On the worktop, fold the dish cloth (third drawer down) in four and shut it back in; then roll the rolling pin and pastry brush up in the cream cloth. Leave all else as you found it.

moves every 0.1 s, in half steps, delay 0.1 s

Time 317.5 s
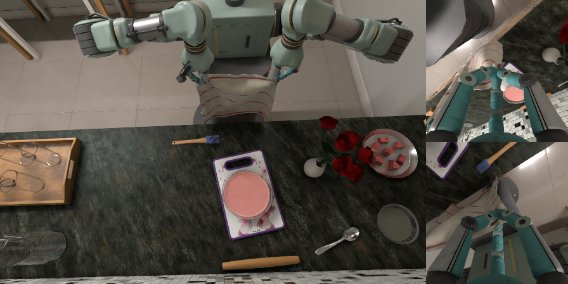C569 R481664370500600500448500585000t500494648i506502648m493506649e414621376 L546663372500600500599500485000t500508647i508497647m495494647e611630373

R501498503
R503500503
hold
hold
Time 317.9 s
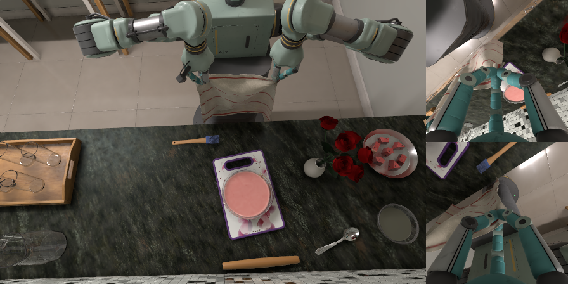C569 R482664370500600500448500585000t500494648i506502648m493506649e414621376 L546663372500600500599500485000t500508647i508497647m495494647e611630373

hold
hold
hold
hold
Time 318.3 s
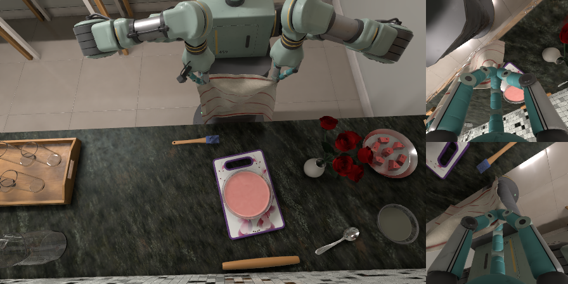C569 R482664370500600500448500585000t500494648i506502648m493506649e414621376 L546663372500600500599500485000t500508647i508497647m495494647e611630373

hold
hold
hold
hold
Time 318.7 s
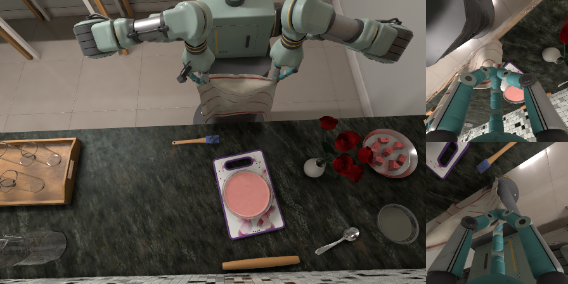C569 R482664370500600500448500585000t500494648i506502648m493506649e414621376 L546663372500600500599500485000t500508647i508497647m495494647e611630373

hold
hold
hold
hold
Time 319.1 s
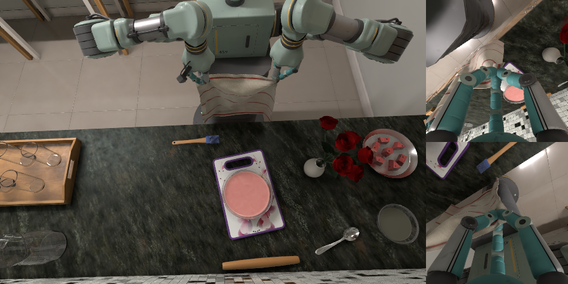C569 R482664370500600500448500585000t500494648i506502648m493506649e414621376 L546663372500600500599500485000t500508647i508497647m495494647e611630373

hold
hold
hold
hold
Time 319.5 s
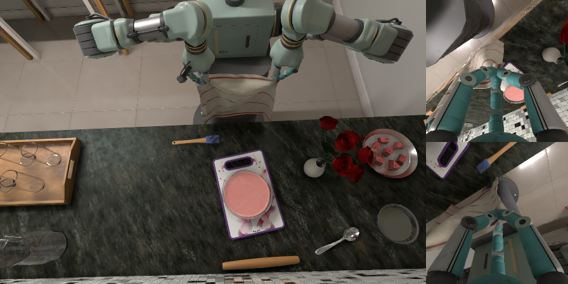C569 R482664370500600500448500585000t500494648i506502648m493506649e414621376 L546663372500600500599500485000t500508647i508497647m495494647e611630373

hold
hold
hold
hold
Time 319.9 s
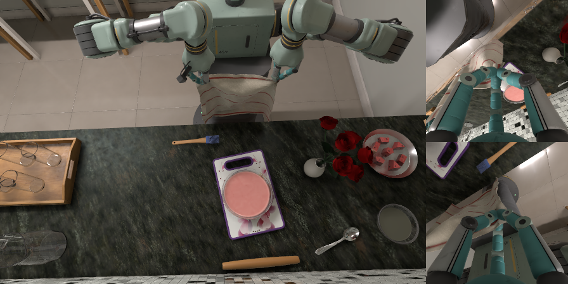C569 R482664370500600500448500585000t500494648i506502648m493506649e414621376 L546663372500600500599500485000t500508647i508497647m495494647e611630373

hold
hold
hold
hold
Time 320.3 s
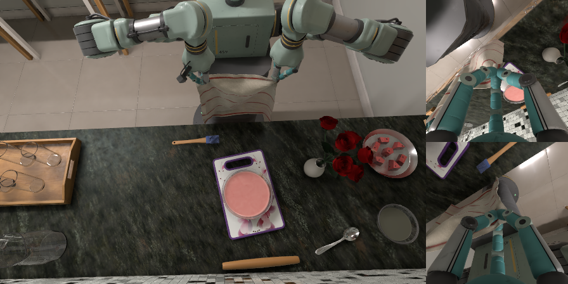C569 R482664370500600500448500585000t500494648i506502648m493506649e414621376 L546663372500600500599500485000t500508647i508497647m495494647e611630373

hold
hold
B500498500
B500493500
L499498504 B500484500
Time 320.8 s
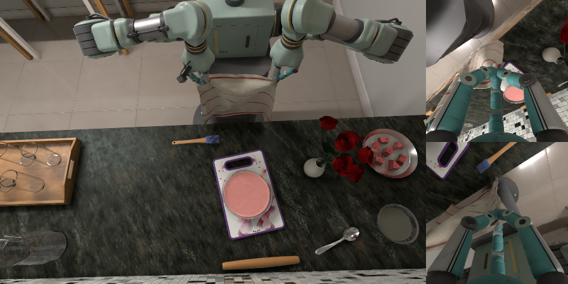C569 R482664370500600500448500585000t500494648i506502648m493506649e414621376 L546663372500600500599500485000t500508647i508497647m495494647e610630373

B499475500
B499467501
B499459501
B499452501
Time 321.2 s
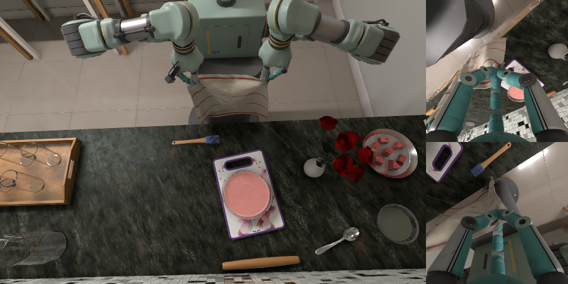C569 R471664370500600500448500585000t500494648i506502648m493506649e404621376 L535663372500600500599500485000t500508647i508497647m495494647e601630373

B499446500
B499441501
B498436501
B498433501
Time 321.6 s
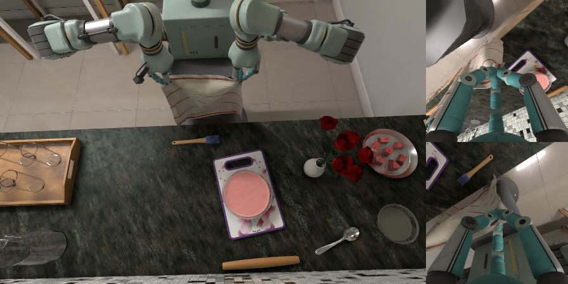C569 R448664370500600500448500585000t500494648i506502648m493506649e383621376 L512663372500600500599500485000t500508647i508497647m495494647e580630373

B498431501
B499430501
B498430501
B498431501
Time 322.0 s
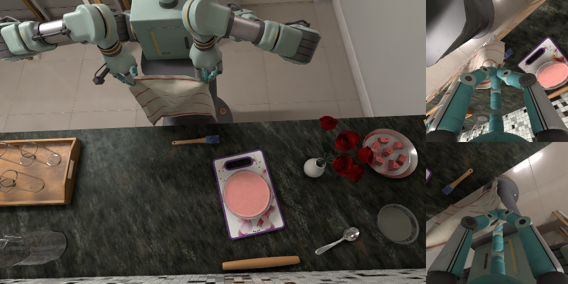C569 R420664370500600500448500585000t500494648i506502648m493506649e356621376 L484663373500600500599500485000t500508647i508497647m495494647e552630374

B498433501
B499436501
B499441500
B499446500
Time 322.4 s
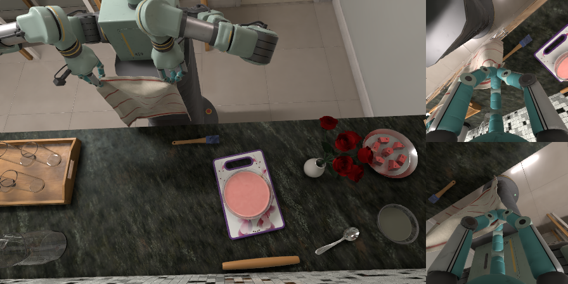C569 R392664370500600500447500585000t500494648i506502648m493506649e328621376 L456663373500600500599500486000t500508647i508497647m495494647e525630374

B499453501
B499459501
R507496503 B499467501
B499475500
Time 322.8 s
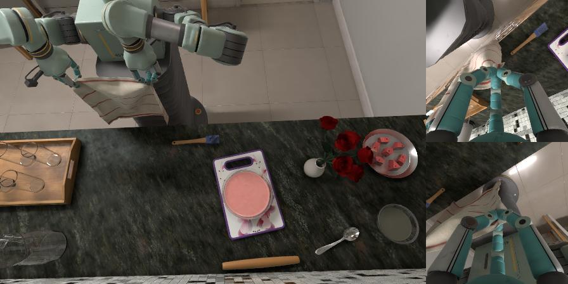C569 R373664370500600500447500585000t500494648i506502648m493506649e308621375 L437663373500600500599500486000t500508647i508497647m495494647e505630374

B500484500
B500492500
hold
hold
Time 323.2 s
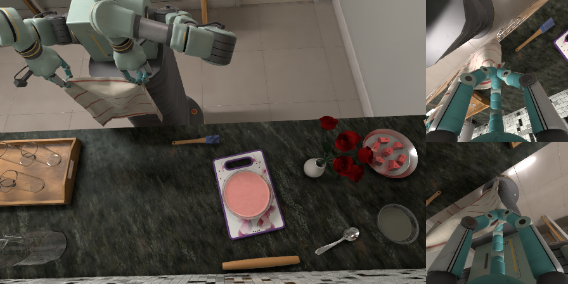C569 R367664370500600500447500585000t500494648i506502648m493506649e301621375 L431663373500600500599500486000t500508647i508497647m495494647e497630374

hold
hold
hold
hold
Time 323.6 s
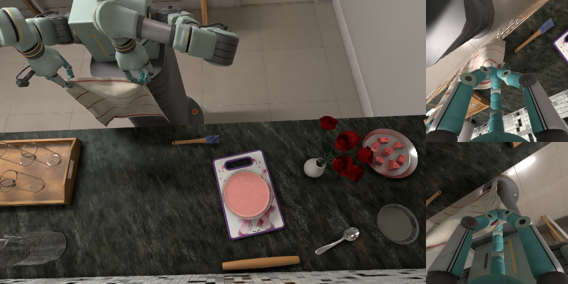C569 R368664370500600500447500585000t500494648i506502648m493506649e300621375 L432663373500600500599500486000t500508647i508497647m495494647e497630374

hold
hold
hold
hold
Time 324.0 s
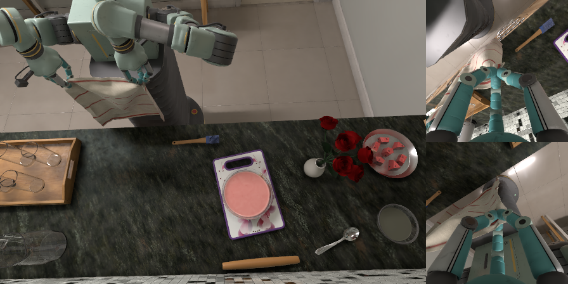C569 R368664370500600500447500585000t500494648i506502648m493506649e300621375 L432663373500600500599500486000t500508647i508497647m495494647e497630374

hold
hold
hold
hold
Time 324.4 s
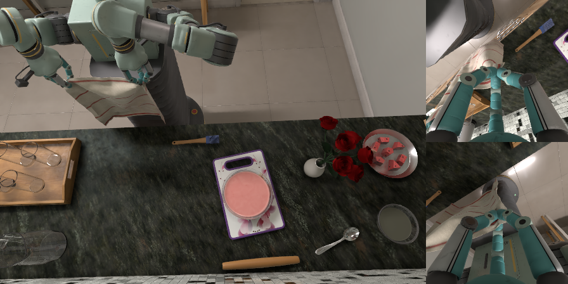C569 R368664370500600500447500585000t500494648i506502648m493506649e300621375 L432663373500600500599500486000t500508647i508497647m495494647e497630374

hold
hold
hold
hold
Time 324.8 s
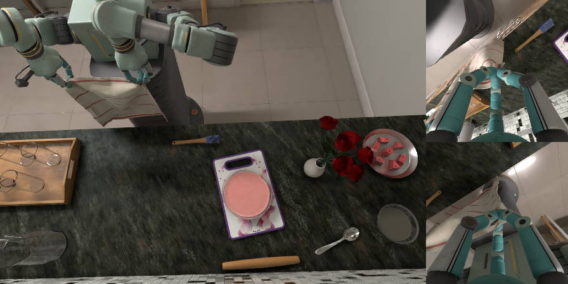C569 R368664370500600500447500585000t500494648i506502648m493506649e300621375 L432663373500600500599500486000t500508647i508497647m495494647e497630374

hold
hold
hold
hold
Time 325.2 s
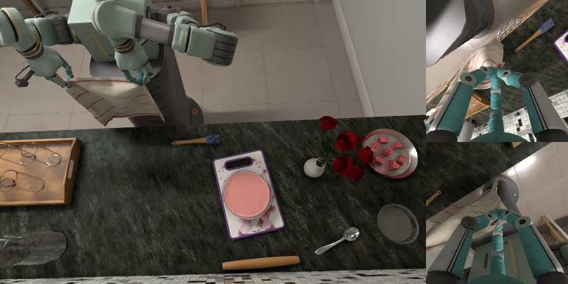C569 R368664370500600500447500585000t500494648i506502648m493506649e300621375 L432663373500600500599500486000t500508647i508497647m495494647e497630374

hold
hold
hold
hold
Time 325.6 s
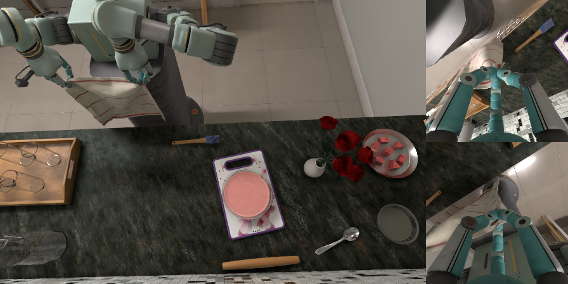C569 R368664370500600500447500585000t500494648i506502648m493506649e300621375 L432663373500600500599500486000t500508647i508497647m495494647e497630374

hold
hold
hold
hold
